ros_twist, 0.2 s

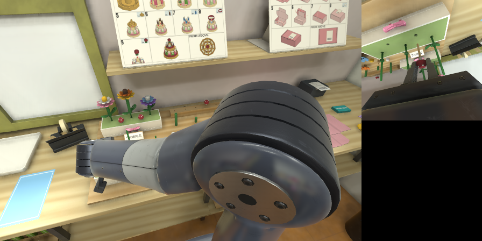R 438 257 168, 69 0 -73, 0 100 0, 25. Base. Head -14 41. Camera 22 134 634, 73 -18 -66, -24 -97 0

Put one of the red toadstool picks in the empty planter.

twist: {linear: {x: -0.004, y: 0.005, z: -0.042}, angular: {x: -0.01, y: 0.05, z: 0.01}}
gripper: {position: 0.019}
cmd_vel: {linear: {x: 0.000, y: 0.000}, angular: {z: 0.00}}
head: {pan: 0.00, tilt: 0.00}
